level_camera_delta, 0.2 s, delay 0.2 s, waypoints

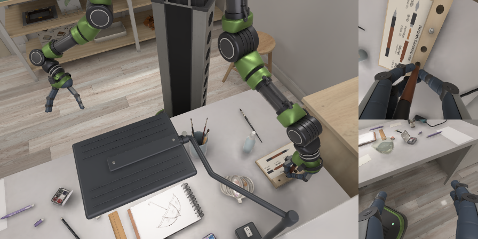R -528 828 702, 7 67 -74, -100 3 -7, 126, tips 0 -75 146, 12 74 147, -12 74 147. L 390 855 389, -8 99 8, 68 11 -73, 0, tips 0 7 145, 12 -14 147, -12 0 143. Base. Camera 922, -2 80 60, 100 3 0

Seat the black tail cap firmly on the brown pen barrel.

R500500500 L497511503500499501501t500489495i500510496m500501499 B499500500
